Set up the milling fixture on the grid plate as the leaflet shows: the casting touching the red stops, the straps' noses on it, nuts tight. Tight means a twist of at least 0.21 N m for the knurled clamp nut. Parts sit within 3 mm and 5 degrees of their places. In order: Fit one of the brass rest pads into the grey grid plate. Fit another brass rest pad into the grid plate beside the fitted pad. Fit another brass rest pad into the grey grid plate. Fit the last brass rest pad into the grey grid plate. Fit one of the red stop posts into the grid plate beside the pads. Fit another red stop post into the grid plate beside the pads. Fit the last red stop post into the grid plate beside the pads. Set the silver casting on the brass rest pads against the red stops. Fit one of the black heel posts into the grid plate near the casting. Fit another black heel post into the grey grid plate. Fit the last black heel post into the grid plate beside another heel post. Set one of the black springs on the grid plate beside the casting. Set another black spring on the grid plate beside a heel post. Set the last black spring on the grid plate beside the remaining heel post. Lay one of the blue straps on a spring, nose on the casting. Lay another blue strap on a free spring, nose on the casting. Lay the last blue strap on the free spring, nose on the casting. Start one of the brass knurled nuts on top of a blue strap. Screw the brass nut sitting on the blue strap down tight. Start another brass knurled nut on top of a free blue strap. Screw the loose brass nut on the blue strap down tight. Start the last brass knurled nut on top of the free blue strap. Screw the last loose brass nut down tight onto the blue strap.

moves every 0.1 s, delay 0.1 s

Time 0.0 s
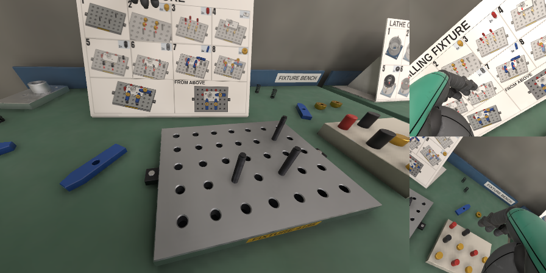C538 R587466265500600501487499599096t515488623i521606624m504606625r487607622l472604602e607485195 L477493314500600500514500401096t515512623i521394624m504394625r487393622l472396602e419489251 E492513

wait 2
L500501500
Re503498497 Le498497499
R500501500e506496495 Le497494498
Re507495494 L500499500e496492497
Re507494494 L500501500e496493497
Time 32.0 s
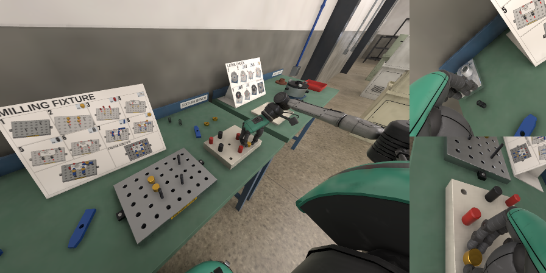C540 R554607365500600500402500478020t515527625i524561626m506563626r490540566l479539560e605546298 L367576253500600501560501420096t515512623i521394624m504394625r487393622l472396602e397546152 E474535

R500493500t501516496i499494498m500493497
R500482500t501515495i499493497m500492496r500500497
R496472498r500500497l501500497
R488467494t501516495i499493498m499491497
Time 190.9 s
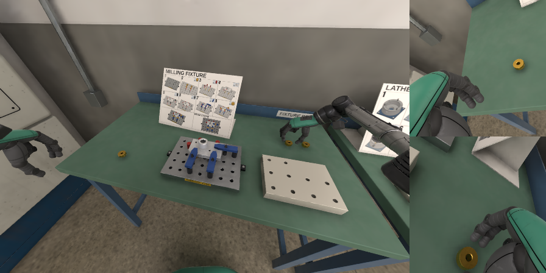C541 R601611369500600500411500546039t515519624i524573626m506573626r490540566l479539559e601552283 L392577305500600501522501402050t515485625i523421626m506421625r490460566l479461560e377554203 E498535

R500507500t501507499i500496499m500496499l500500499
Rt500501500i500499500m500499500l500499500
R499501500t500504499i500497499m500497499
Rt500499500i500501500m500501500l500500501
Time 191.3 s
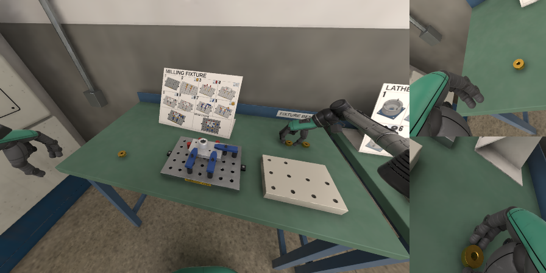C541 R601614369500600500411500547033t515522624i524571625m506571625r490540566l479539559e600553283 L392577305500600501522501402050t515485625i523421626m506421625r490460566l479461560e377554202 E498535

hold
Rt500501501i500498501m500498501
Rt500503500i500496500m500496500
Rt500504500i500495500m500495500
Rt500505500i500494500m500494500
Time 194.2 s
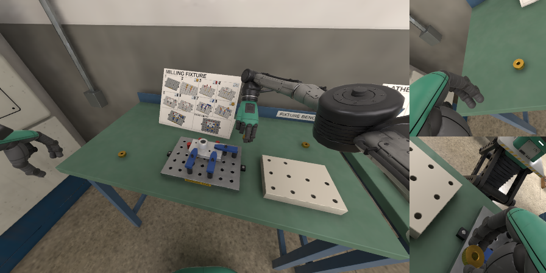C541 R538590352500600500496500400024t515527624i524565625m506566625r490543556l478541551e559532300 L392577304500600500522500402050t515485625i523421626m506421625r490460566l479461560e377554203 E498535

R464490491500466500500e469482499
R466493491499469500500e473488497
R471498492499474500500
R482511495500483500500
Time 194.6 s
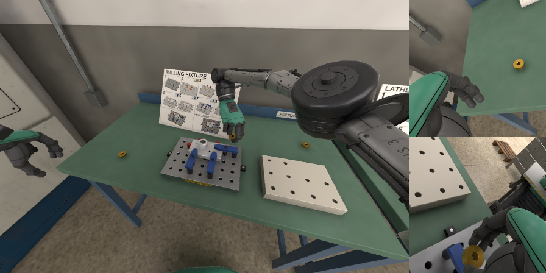C541 R523587348500600499541499409024t515527624i524565625m506566625r490543556l478541551e548526299 L392577304500600500522500402050t515485625i523421626m506421625r490460566l479461560e377554203 E498535

R492516499500492500500e497511500
R498514499e500513500
R500505499500500500500
hold
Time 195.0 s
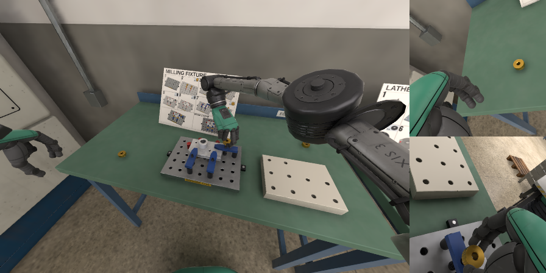C541 R521592348500600499548499412024t515527624i524565625m506566625r490543556l478541551e547530299 L392577305500600501522501402050t515485625i523421626m506421625r490460566l479461560e377554202 E498535

hold
R499502499501500500500
R499505498
R500508499501500500500
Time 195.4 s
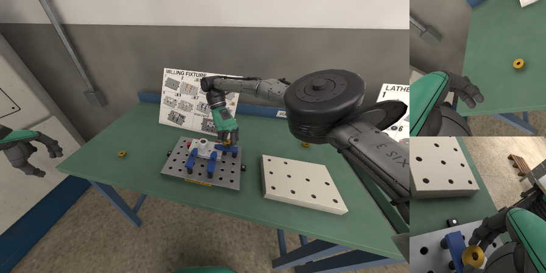C541 R521594347500600500548500412024t515527624i524565625m506566625r490543556l478541551e548530300 L392577305500600501522501402050t515485625i523421626m506421625r490460566l479461560e377554202 E498535

R500509500
R500506499500501500500
R500502500500503500500
R500502500500508500500
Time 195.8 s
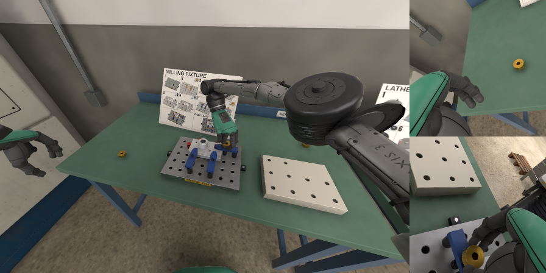C541 R521596348500600501546501411024t515527624i524565625m506565625r490543556l478541551e548531300 L392577305500600501522501402050t515485625i523421626m506421625r490460566l479461560e377554203 E498535

R500502500500515500500
R500502500500525500500
R499502500500535500500
R500503500500545500500e524501500
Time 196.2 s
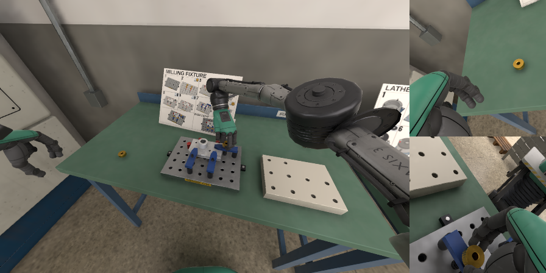C541 R521596347501600501520501402024t515527624i524565625m506565625r490543556l478541551e549533300 L392577305500600501522501402050t515485625i523421626m506421625r490460566l479461560e377554203 E498535

R500503500501552500500
R500503500501555500500
R500503500500556501500
R500503500500556501500
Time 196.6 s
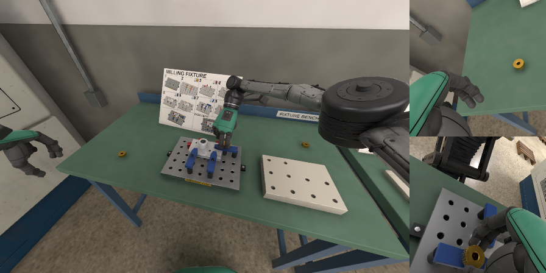C541 R521596348502600500438501422024t515526624i524565625m506565625r490543556l478541551e571531299 L392577305500600501522501402050t515485625i523421626m506421625r490460566l479461560e377555203 E498535

R500503500500556501500
R500503500500556501500
R501503500500555500500t503527491m499488496l500501500
R501503500500553500500
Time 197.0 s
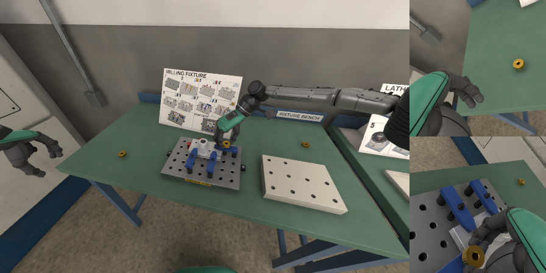C541 R520595348501600499402501482024t515526624i524565625m506565625r490543556l478541551e588529292 L392577305500600501522501402050t515485625i523421626m506421625r490460566l479461560e377555203 E498535

R501503500501550500500
R501503500501542501500
R501503500500533501500e495465492
R501504500500528500500
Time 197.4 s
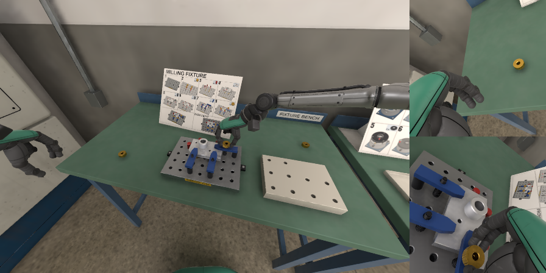C541 R520595348499600499415500552024t515526624i524565625m505565625r490543556l478542551e597515283 L392577305500600501522501402050t515485625i523421626m506421625r490460566l479461560e377555203 E498535

R501504500500527499500e474456497 L500500501
R502503500499526499500e474465498
R503503500499524499500e482480499
R503504500500523499500e491493501
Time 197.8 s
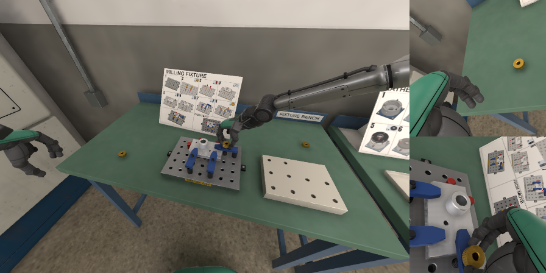C541 R520595348499600499440500580024t515527624i524565625m505565625r490543556l478542551e589501282 L392577305500600501522501402050t515485625i523421626m506421625r490460566l479461560e377554203 E498535

R502504500500523499500e499503503
R502503500499523499500e504511505
R502504500499531499500e505521509
R502504500500544499500e501530515
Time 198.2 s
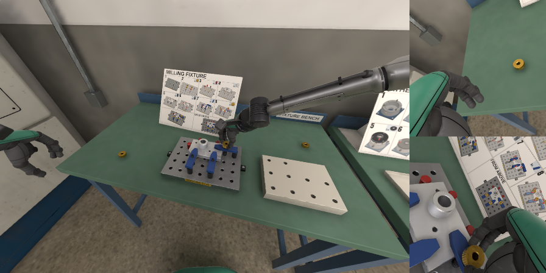C541 R520596348499600499467501594024t515527624i524565625m506565625r490543556l478542551e589503283 L392577305500600501522501402050t515485625i523421626m506421625r490460566l479461560e377554203 E498535

R502503500500553499500e492536521
R502503500500556499500
R502503499500556499500
R502503499500556499500
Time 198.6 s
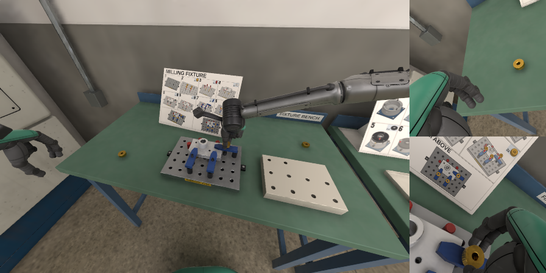C541 R520595348498600500551501586024t515526624i524565625m506565625r490543556l478542551e581515292 L392577305500600501522501402050t515485625i523421626m506421625r490460566l479461560e377554203 E498535

R502502499499556499500e457512517
R502502499499556499500e457510513
R501502499499555499500
R501502499500555499500e464519509
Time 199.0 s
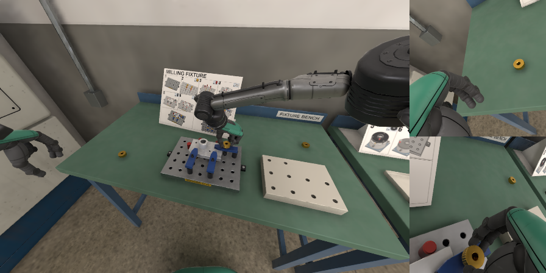C541 R521596348498600501595501530024t515526624i524564625m506565625r490543556l478542551e568518297 L392577305500600501522501402050t515485625i523421626m506421625r490460566l479461560e377554203 E498535

R501502499500549499500
R501502499499539499500
R500502499499525500500
R500501499500511500500
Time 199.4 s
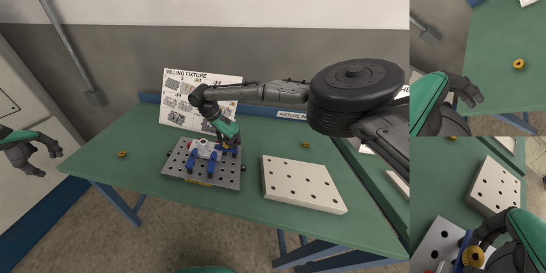C541 R521596348500600501594501466024t515526624i524565625m505565625r490543556l478542551e556526300 L392577305500600501522501402050t515485625i523421626m506421625r490460566l479461560e377554203 E498535

hold
hold
R500502499500499500500t502520495i499490497m500491497
R500502499500497500500t500506499i500497499m500497499
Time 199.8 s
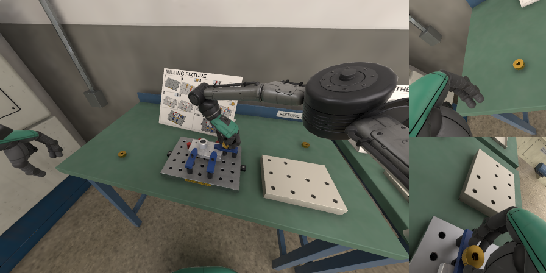C541 R521596348500600501593501462024t515526624i524565625m505565625r490543556l478542551e554527300 L392577305500600501522501402050t515485625i523421626m506421625r490460566l479461560e377554203 E498535

R500502499499491500500t500499500i500501500m500501500
R500502499499484500500t500499500i500502500m500502500
R500502499500471500500t499499500i499502500m500502500e512487498
R501501500500459500500t499498500i500502500m500503500
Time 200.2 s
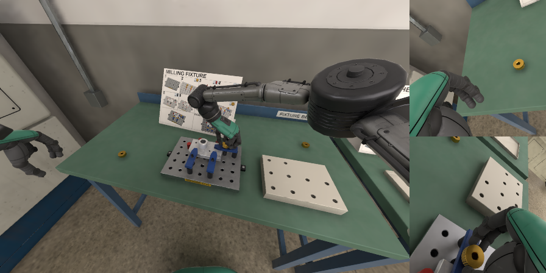C541 R521596347500600501598501479028t516524624i524567625m505567625r490543556l478542551e556526300 L392577305500600501522501402050t515485625i523421626m506421625r490460566l479461560e377554203 E498535

R501499499499451500500t499495500i500506500m500506500r500499502l500499501e528480493
R501499499499446500500r500498504l501498503e533479490
R500499499500444501500t500498500r500496505l501498506
R500500498500444501500m501501500r500498506l501499503e540485485
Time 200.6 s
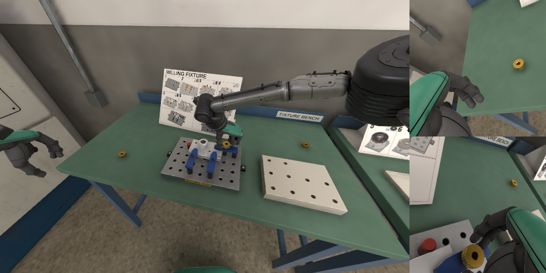C541 R521597347500600500585500553038t515520624i524573625m506572625r490542558l478541553e567518297 L392577305500600501522501402050t515485625i523421626m506421625r490460566l479461560e377555203 E498535

R501500498499444500500r500499503l500500502
R501500499499444500500r500499503l500500502e547496479
R500499500500444501500r500500502
R500500499500446502500r500500502e544512478
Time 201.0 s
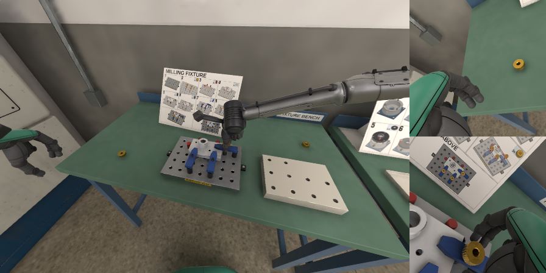C541 R521596346501600499516501599038t515520624i524573625m506573625r490539563l478540557e585513290 L392577305500600501522501402050t515485625i523421626m506421625r490460566l479461560e377554202 E498535

R501500500500452502500r500500502l500500502
R502500501500459501500r500500502
R501500501500462501500
R500499501500464501500r500501501l501499501
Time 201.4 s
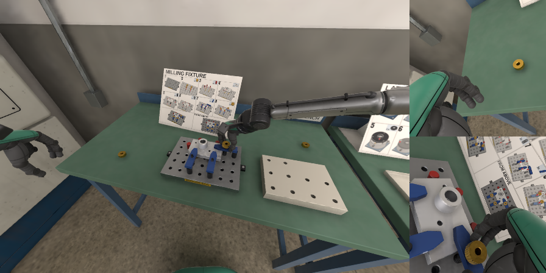C541 R521597346501600500443501582039t515520624i524574625m506574625r490540566l478540559e600518282 L392577305500600501522501402050t515485625i523421626m506421625r490460566l479461560e377554203 E498535

R500499501500466501500e510523498 Le500500500
R501500501500467501500e509538501
R501501501500464501500e505545503
R501500501500459501500e494545509
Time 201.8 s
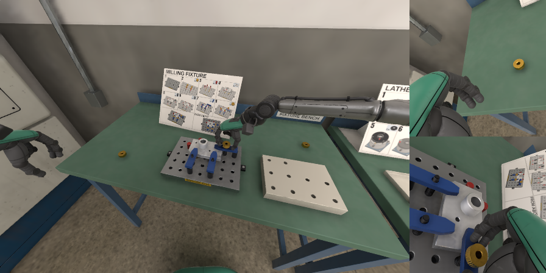C541 R521596347501600500413501550038t515520624i524573625m507573625r490540566l479539560e603527282 L392577305500600501522501402050t515485625i523421626m506421625r490460566l479461560e377554203 E498535

R501500501500454500500
R500500501500449500500
R500500500500445500500
R500500500500443500500
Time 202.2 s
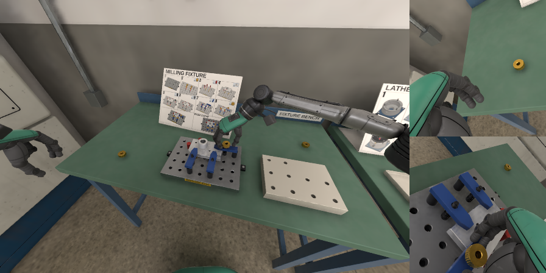C541 R521596347500600501402500481038t515520624i524573625m507573625r490540566l479539560e597541287 L392577305500600501522501402050t515485625i523421626m506421625r490460566l479461560e377554203 E498535

R499500501500443500500e442500527
R499499501499443499500
R500498501500443499500e435492517
R499499501500446499500
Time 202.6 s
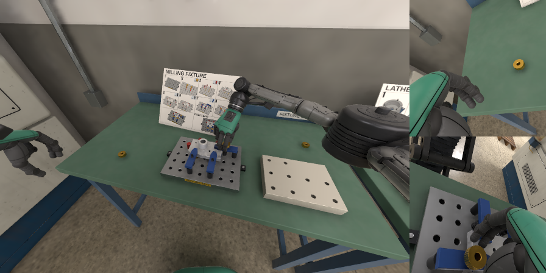C541 R521597347498600500450499414038t515520624i524573625m507573625r490540566l479539560e574543298 L392577305500600501522501402050t515485625i523421626m506421625r490460566l479461560e377554202 E498535

R500498501501450498500e450489506
R500499500501456498500e464484502
R501498502501463498500e474482499
R502498502501476498500
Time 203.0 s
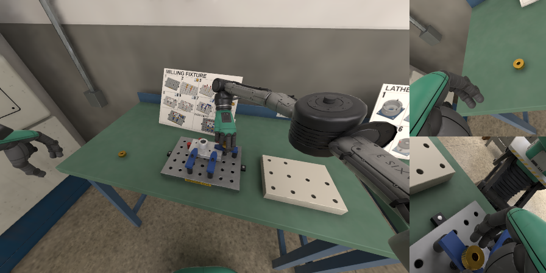C541 R521597347498600499524500403038t515520624i524573625m507573625r490540566l479539560e551537300 L392577305500600501522501402050t515485625i523421626m506421625r490460566l479461560e377554203 E498535

R501499501501490498500
R501499500500497499500
hold
hold
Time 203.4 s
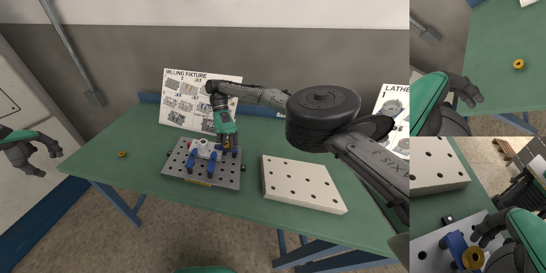C541 R521596347499600499533499406038t515520624i524573625m507573625r490540566l479539560e549536300 L392577305500600501522501402050t515485625i523421626m506421625r490460566l479461560e377554203 E498535

R500499501501501500500t500505500i500495500m500495500
R500497501501502500500
R500497501500504500500i500495500m500495500
R500499501500505500500t500504500i500495500m500495500
R500500500500511500500t500504500i500495500m500495500
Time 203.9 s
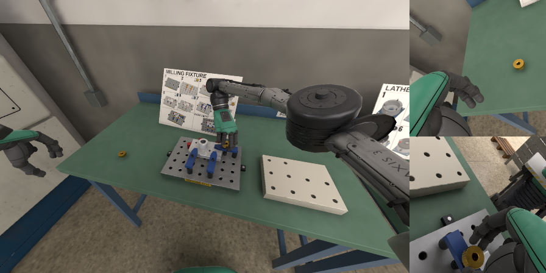C541 R521596347499600500530500405030t515524624i524569625m506568625r490540566l479539560e550536300 L392577305500600501522501402050t515485625i523421626m506421625r490460566l479461560e377554203 E498535

R500500500500520500500t500499500i500495500m500500499e507499500
R500500500500533500500t501506498i499497499m500496498r500500499
R500500500501545500500t502517495i498493497m499491496r500500497l500500498
R500501500500552500500t503527491i498488496m499486495e549496496
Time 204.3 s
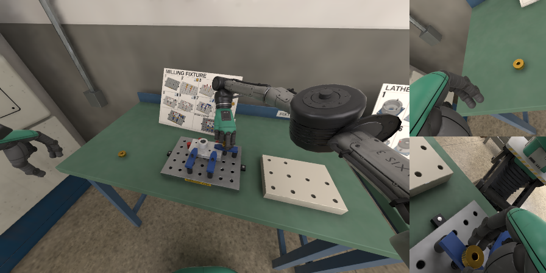C541 R521595347500600500500500400027t515525624i524566626m507568625r490540566l479539560e553536300 L392577305500600501522501402050t515485625i523421626m506421625r490460566l479461560e377554203 E498535

R500500500500555500500t503527491i498487496m499485495r500500497l501500497
R500500500500555500500r500500497l501501497e559491486
R500500500501555501500r500500497
R500501501501555501500t502525491r500500497l500500498e555488476
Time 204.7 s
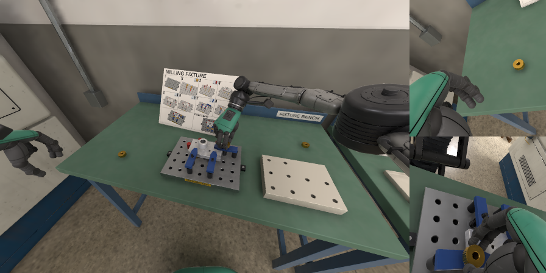C541 R521596348501600500428501430024t516528624i524565625m506567625r490540563l479539557e576533298 L392577305500600501522501402050t515485625i523421626m506421625r490460566l479461560e377554203 E498535

R500501501501555501500r500500497l500500498
R500501501501554500500e537481475
R500501501501551500500r500501497l500501498
R501501501501545500500e510466484
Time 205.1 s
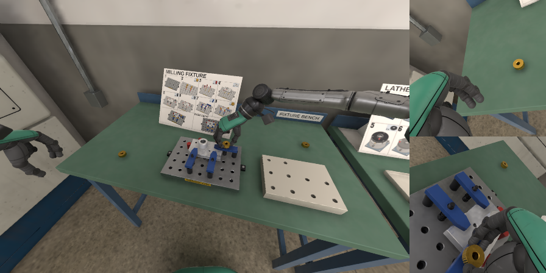C541 R521596348501600500400501505024t516527624i524565625m506567625r490540559l479540554e596527288 L392577305500600501522501402050t515485625i523421626m506421625r490460566l479461560e377555203 E498535

R501501501500535500500
R501502501500527500500t501525491r499501499l500501498
R501502501500524500500e478461498
R502501501500524499500e471458498
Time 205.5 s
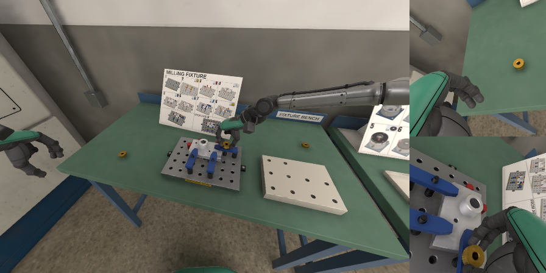C541 R521596348500600500420500560024t516527624i524565625m506567625r490541557l478541552e594508283 L392577305500600501522501402050t515485625i523421626m506421625r490460566l479461560e377555203 E498535

R502501501500524499500r500501499e476472499
R502502501500523499500e487487500
R502502501500523499500e496499502
R502502501500524499500e502508504
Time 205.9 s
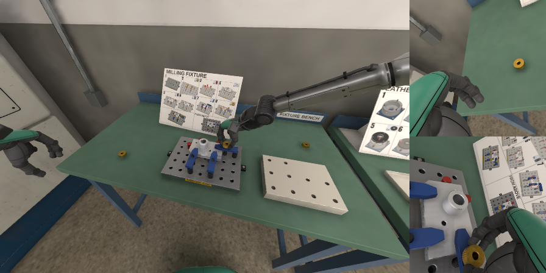C541 R521596347500600500445500583023t516528624i524565625m506567625r490542556l478541551e589501282 L392577305500600501522501402050t515485625i523421626m506421625r490460566l479461560e377554203 E498535

R502502501500525499500e504514506
R502502501500535499500e503523511
R502502502500548499500t500525491m500486494r500501500e495532519
R502502502500555499500
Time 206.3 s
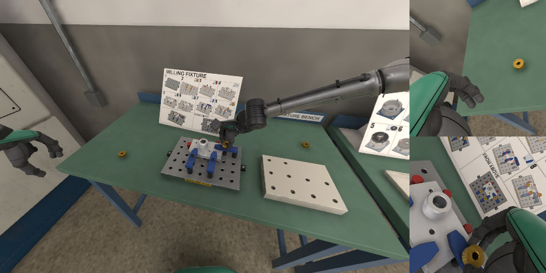C541 R520596348500600500479500598023t516527624i524565625m506567625r490542556l478541551e590506284 L392577305500600501522501402050t515485625i523421626m506421625r490460566l479461560e377554203 E498535

R502501501500556499500
R502501501499556499500
R502501501499556499500e456511518
R502501500500555499500
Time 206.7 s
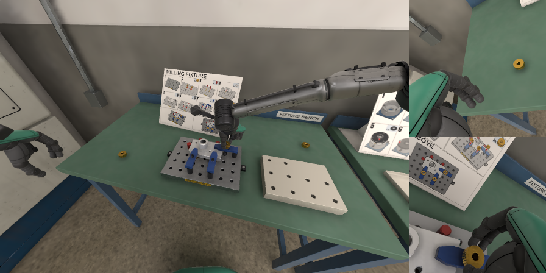C541 R520596348499600500557500582024t515526624i524564625m507566625r490543556l478541551e578513293 L392577305500600501522501402050t515485625i523421626m506421625r490460566l479461560e377554203 E498535

R502501499500555499500
R501501499499555499500e464520510
R501501499499554499500e465518507
R500500499499546500500t504527491i498490497m499487495
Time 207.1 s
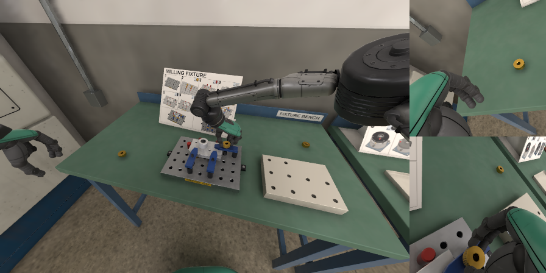C541 R521596348499600501599501514024t513526624i524563625m507566625r490543556l478541551e561520298 L392577305500600501522501402050t515485625i523421626m506421625r490460566l479461560e377554203 E498535

R499500499499535500500
R499500499499520500500
R499500499499507500500
hold
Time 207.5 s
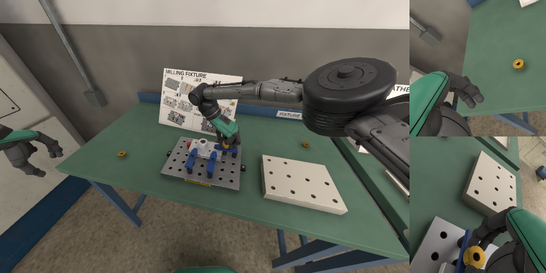C541 R521596348500600501592500462023t513527624i524564625m506567625r490543556l478541551e553526299 L392577305500600501522501402050t515485625i523421626m506421625r490460566l479461560e377554202 E498535

hold
R500500499500499500500t503515496i499494498m500492497
R500500499500497500500t500501500i500499500m500499500e501496499
R499501499500491500500t499499500i500501500m500501500e502494499
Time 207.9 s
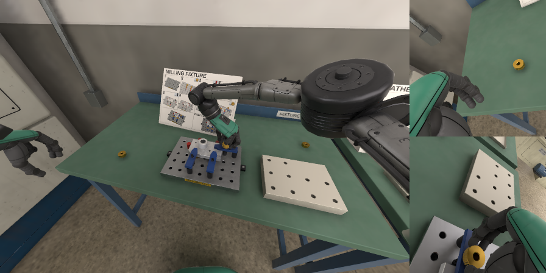C541 R521596348500600500593500462024t513527624i524564625m506567625r490543556l478541551e553526299 L392577305500600501522501402050t515485625i523421626m506421625r490460566l479461560e377554202 E498535

R499501499500484501500t499499500i500501500m500501500
R500500499499472501500t499498500i500501500m500502500
R501500499500460500500t499498500i500502500m500502500e520479495
R501500498500451500500t500494500i499507500m500505500r500499502l500499502
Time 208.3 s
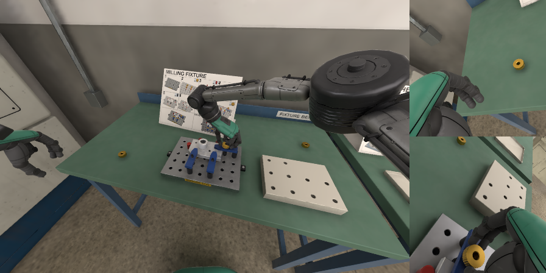C541 R520596348499600500599501486028t513525624i525567625m506569625r490543556l478541551e556523299 L392577305500600501522501402050t515485625i523421626m506421625r490460566l479461560e377554203 E498535

R501499498500446500500t501496500r500500504l500498505
R501499498500444500500t502497500r500499504l500499504e538479487
R501500498499443501500t502500500i500501500r500497504
R501500498499443501500r500498504l501499503e545489482
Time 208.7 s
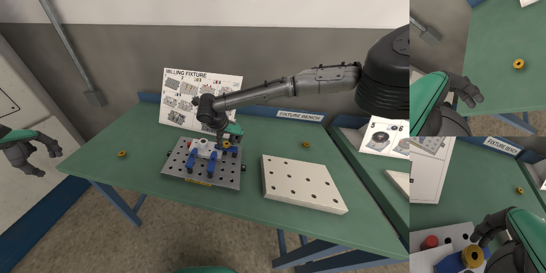C541 R521596347500600500572500569039t514520624i524574626m506574626r490542560l478540555e574512293 L392577305500600501522501402050t515485625i523421626m506421625r490460566l479461560e377554203 E498535

R501500498500444501500r500499505e550503481
R501500499500444501500l501499503
R502500500500445501500r500500502
R502500500500452501500r500500501l500500502
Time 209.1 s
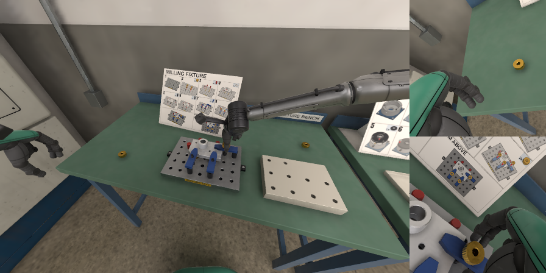C541 R521596346501600499495501600038t515520624i524573626m506574626r490540565l479539558e594514285 L392577305500600501522501402050t515485625i523421626m506421625r490460566l479461560e377554203 E498535

R502500500500460501500
R501500501499464501500m500499500
R501499502499466501500
R501499502500467502500e513526498
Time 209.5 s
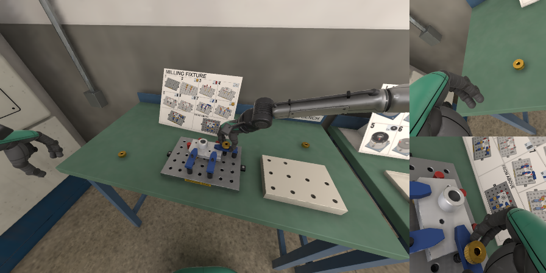C541 R521596346502600499439501579039t515520624i524574626m506574626r490540566l479539560e601517282 L392577305500600501522501402050t515485625i523421626m506421625r490460566l479461560e377554203 E498535

R500500501500467502500e512540500
R502501501500464501500e506545503
R502499501500459500500e496545508
R501500501499455500500
